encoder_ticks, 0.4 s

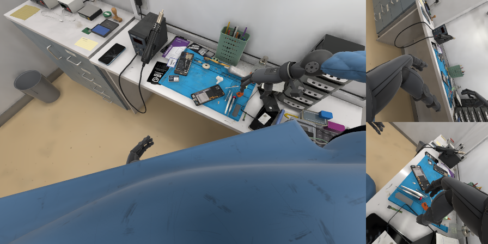R joints 38 88 -67 114 86 -28 -22, 378 -396 857, -2 -5 -100, 74 67 -5, 66, tips 17 6 124, 27 88 125, 6 88 125, -13 40 66. L joints -21 33 -40 100 20 21 99, 266 69 787, 24 -97 8, -91 -19 37, 96, tips 17 13 122, 29 -106 124, 6 -107 125, -18 -107 121. Torso joints 390. Head -15 66. Camera 104 -17 1370, 39 -10 -91, -26 -97 0
2485,3050,1282,3347,3027,1733,1794,66,17,6,124,27,88,125,6,88,125,-13,40,66,1811,2420,1589,3187,2273,2286,3172,96,17,13,122,29,-106,124,6,-107,125,-18,-107,121,390,1877,2800

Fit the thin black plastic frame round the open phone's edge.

2450,3103,1260,3298,3081,1824,1804,66,17,5,123,27,88,125,6,88,125,-13,40,66,1810,2420,1589,3188,2273,2286,3172,96,17,13,122,29,-106,124,6,-107,125,-18,-107,121,390,1876,2800
